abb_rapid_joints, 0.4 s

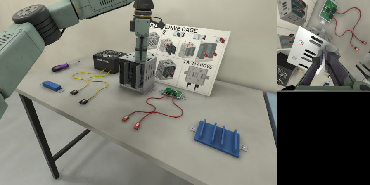R joints -29 108 76 73 76 108 19, 791 -93 164, 0 0 -100, -92 -39 0, 5. Torso joints 571. Base. Camera 202 -330 368, 80 32 -51, 40 -92 4
MoveAbsJ [-29.4,108.0,75.8,73.0,76.4,108.2,19.1], vmax, fine, tool0;
g_MoveTo 4.9;
Set_torso [571.2];
Set_base [0.0,0.0,0.0];

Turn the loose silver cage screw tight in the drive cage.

MoveAbsJ [-30.0,107.6,75.3,74.4,76.3,108.5,66.2], vmax, fine, tool0;
g_MoveTo 5.3;
Set_base [0.1,0.0,0.0];
